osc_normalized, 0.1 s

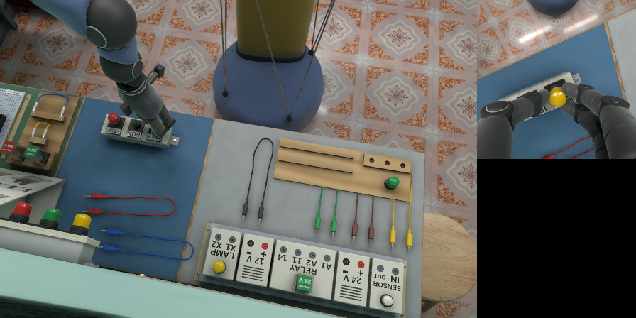R 615 -296 83, 0 0 -100, 53 85 0, 15, tips 0 -20 176, 15 18 177, -15 17 178. Base. Camera 1008 -26 949, -34 -5 -94, -9 100 -2

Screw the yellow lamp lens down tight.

[-0.002, 0.002, -0.001, -0.001, 0.001, -0.280, 0.99, 0.000, 0.000, 0.000, 0.000, 0.000, 0.000, 0.000, 0.000, 0.000, 0.000, 0.000, 0.000]
